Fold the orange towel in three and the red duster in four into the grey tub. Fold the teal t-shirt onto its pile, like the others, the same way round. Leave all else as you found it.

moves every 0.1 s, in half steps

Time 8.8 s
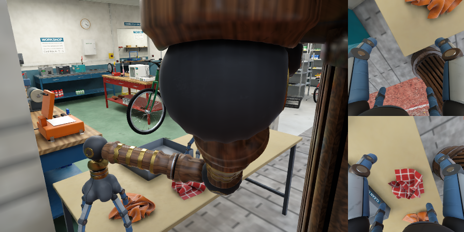C517 R538657553500600500451500413196t500390679i609500679m500609679r391500679e618532512 L431654427500600500549500587195t500610679i610500679m500390679r390500679e528589388

R501498497 L501498497
B503499497
B510495489
B520490478
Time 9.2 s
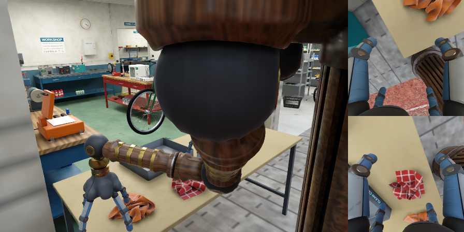C517 R541656555500600500449500414196t500390679i609500679m500609679r391500679e619532513 L432654431500600500551500586195t500610679i610500679m500390679r390500679e528589391

B530484467
B537480459
B542478454
B544476451
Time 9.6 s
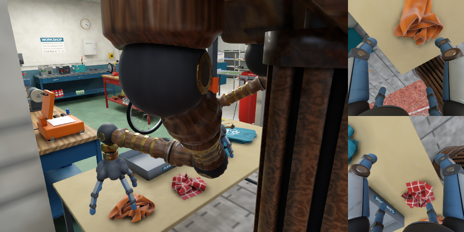C517 R558658573500600500438500421196t500390679i609500679m500609679r391500679e628533519 L433654465500600500562500579195t500610679i610500679m500390679r390500679e523588409

B545476450
B542477453
B537480457
B531483464
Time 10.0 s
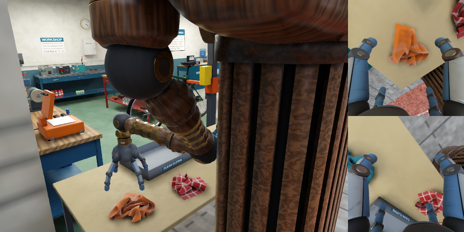C517 R579658588500600500428500431196t500390679i609500679m500609679r391500679e642532525 L440654498500600499572500569195t500610679i610500679m500390679r390500679e522589431

B524488473
B514493484
hold
hold
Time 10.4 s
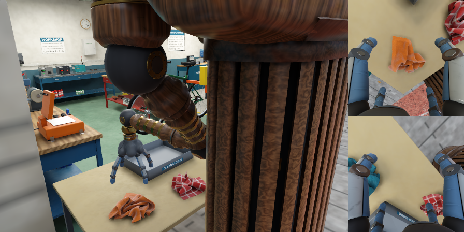C517 R585657592500600500425500434196t500390679i609500679m500609679r391500679e648532526 L443654508500600499575501566195t500610679i610500679m500390679r390500679e522589439

hold
hold
R499502503
hold
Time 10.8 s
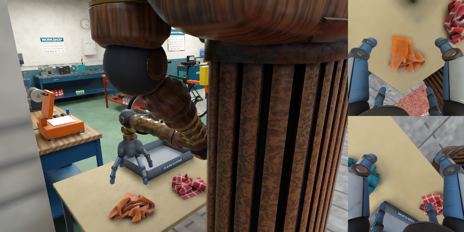C517 R585657591500600500425500434196t500390679i609500679m500609679r391500679e647532526 L443654507500600500575500566195t500610679i610500679m500390679r390500679e522589439

hold
hold
hold
hold
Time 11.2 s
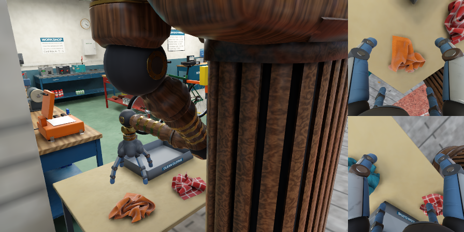C517 R585657591500600500425500434196t500390679i609500679m500609679r391500679e647532527 L443654507500600500575500566195t500610679i610500679m500390679r390500679e522589439

Li501500500r499500500
Li508500497r492500497
Li521500490r480500490
Li524500487r476500487
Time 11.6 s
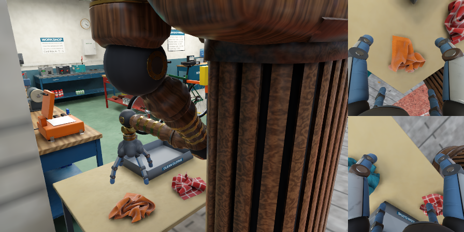C517 R585657591500600500425500434196t500390679i609500679m500609679r391500679e647532527 L443654507500600500575500566195t500610679i623500673m500390679r378500673e522589439

Li522500486r478500487
Li516500489r484500489
Li511500492r489500491
Li507500494r492500494
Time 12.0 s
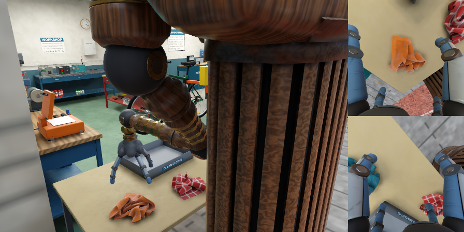C517 R585657591500600500425500434196t500390679i609500679m500609679r391500679e647532527 L443654507500600500575500566195t500610679i644500660m500390679r357500660e522589439

hold
L499500498t500496500m500504500
L499502498500506500500t500491500m500510500
L497504499500510500500t500488500m500512500
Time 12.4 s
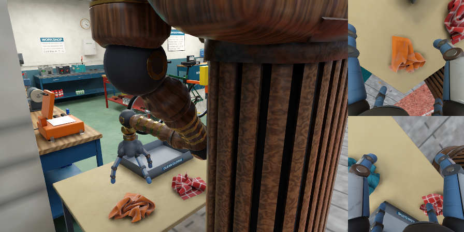C517 R585657591500600500425500434196t500390679i609500679m500609679r391500679e647532527 L443655507500600500577500564186t500603679i646500657m500398679r354500657e522589439

L496508502500514500500t500490500m500511500
L497510504500516500500t500493500m500511500
L495510503502518499500t500495500m500511500
L495510503502518499500t500495500m500511500
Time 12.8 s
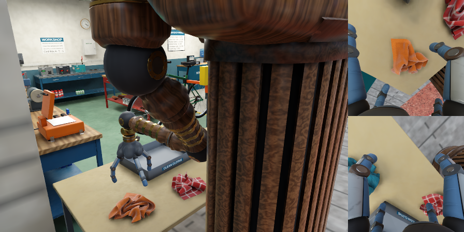C517 R585657591500600500425500434196t500390679i609500679m500609679r391500679e647532527 L442657509500600500584500554162t500593679i646500657m500411679r354500657e519591439

L496510502500518500500t500494500m500511500
L496510502500518500500t500493500m500511500
L496510502502516499500t500492500m500511500
L497510504502516499500t500492500m500512500
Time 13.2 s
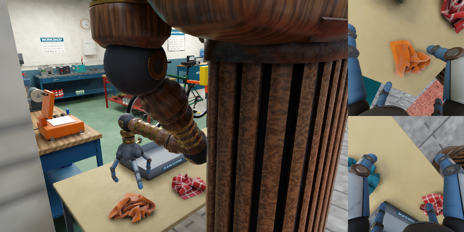C517 R585657591500600500425500434196t500390679i609500679m500609679r391500679e647532527 L441660510500600500591500542140t500584679i646500657m500425679r354500657e517593438

L495510504500518500500t500492500m500512500
L495510503501518502500t500492500m500512500
L496510502503518501500t500492500m500512500
L496510502502518499500t500492500m500512500
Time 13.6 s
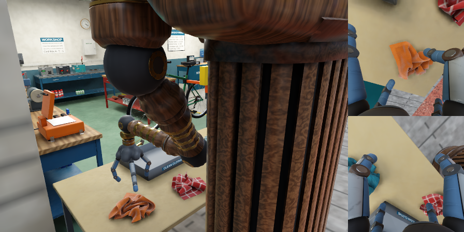C517 R585657591500600500425500434196t500390679i609500679m500609679r391500679e647532527 L440662511500600500596500528115t500574679i646500657m500439679r354500657e514595437

L495510503500516500500t500491500m500512500
L496510502500516500500t500489500m500513500
L496510502500518500500t500488500m500513500
L495512503500518500500t500488500m500513500
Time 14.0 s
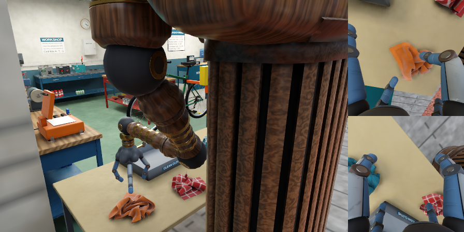C517 R585657591500600500425500434196t500390679i609500679m500609679r391500679e647532527 L439665512500600499599500515087t500560679i646500657m500454679r354500657e511596437

L495510503502518499500t500487500m500513500
L497510504502518499500t500487500m500513500
L497510504500518500500t500487500m500506500
L495510503500516500500t500487499m500505499
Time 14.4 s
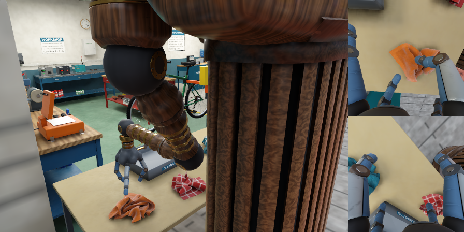C517 R585657591500600500425500434196t500390679i609500679m500609679r391500679e647532526 L438668514500600499600500501058t500544679i646500657m500466679r354500657e508597436

L495510503502516499500t500487499
L496510502502518499500t500496498i499500501m500508497r501500501
L496510502501518502500t500501500i501500500m500501500r501500500
L496510502501518502500t500497501r501500500e492498506
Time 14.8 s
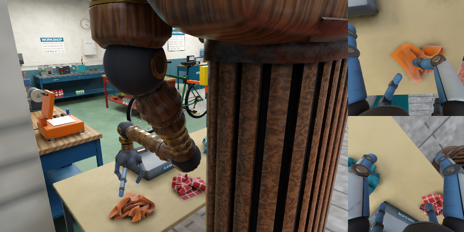C517 R585657591500600500425500434196t500390679i609500679m500609679r391500679e647532526 L437670515500600499599500488048t500538678i646500657m500470678r355500658e506599436

L497510504502518499500t500498501r499500499
L495510504502516499500t500496500
L495510503500516500500t500493497i497500502m500510496r501500501
L496510502500518500500t500499500i499500501m500499500r500500501
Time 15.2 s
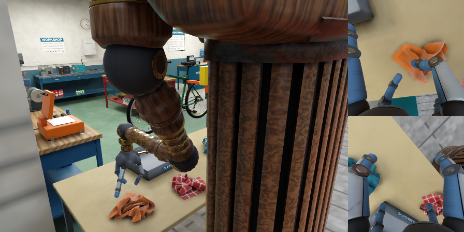C517 R585657591500600500425500434196t500390679i609500679m500609679r391500679e647532526 L436673516500600500597500474038t500531677i645500658m500473677r355500658e504599436

L496510502500518500500t500498499m500504498r501500501
L496510502502518499500t500501501i501500499m500495502r499500499
L496510502502518499500t500500501
L495510503500516500500
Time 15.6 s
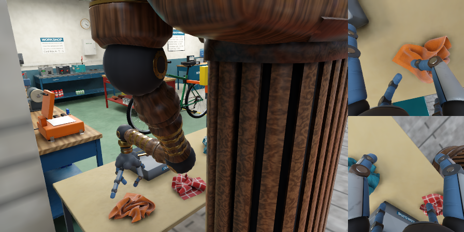C517 R585657591500600500425500434196t500390679i609500679m500609679r391500679e647532526 L436676517500600500592500461042t500532679i645500658m500469678r354500657e501600436

L495510504501516502500
L495510504503518501500
L496510502502518499500
L496508502500518500500
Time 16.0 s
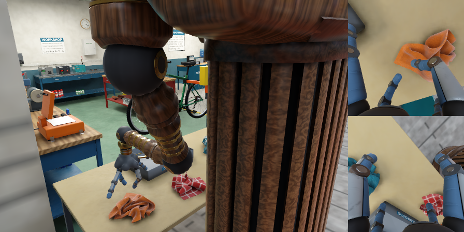C517 R585657591500600500425500434196t500390679i609500679m500609679r391500679e647532526 L435678519500600500586500449043t500532679i646500658m500469679r354500657e499601436

L496510502500518500500
L496510502500518500500
L495510503500516500500
L495510503502516499500
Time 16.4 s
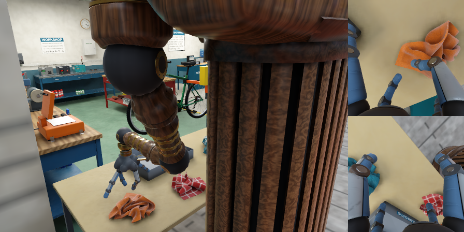C517 R585657591500600500425500434196t500390679i609500679m500609679r391500679e647532526 L434681520500600499578500438043t500532679i646500658m500469679r354500657e496601436

L495510503502518499500
L496510502500518500500
L497510504500518500500
L497510504503518501500
